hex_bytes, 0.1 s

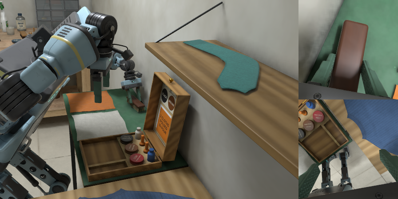R -127 400 856, 0 100 0, -7 0 -100, 110. L -37 757 1514, 26 87 -43, -86 1 -51, 47. Base. Camera 799, 3 44 90, 100 -6 0

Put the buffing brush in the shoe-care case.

8008008008008008000008718407817ED7FF823A42800800800
